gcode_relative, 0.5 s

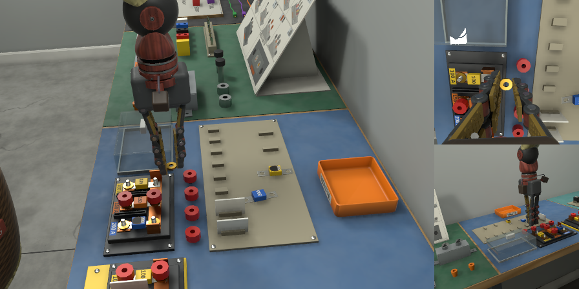R 489 152 74, 1 0 -100, 95 30 1, 18. Camera 696 -511 583, -15 81 -57, 99 15 -4

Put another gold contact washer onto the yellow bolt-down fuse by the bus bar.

G91 G1 X-26.8 Y-8.5 Z-18.2 A0.0 B0.0 C13.1 S14.9
